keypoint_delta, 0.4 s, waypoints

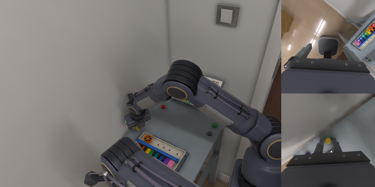R -121 882 726, -13 96 26, 91 0 42, 31. L -86 637 261, 0 100 0, 14 0 99, 110. Base. Camera 901, -8 68 73, 99 12 0

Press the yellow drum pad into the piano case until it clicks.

R500500499520501511482500493 L500500500500500500500500500 B500500500
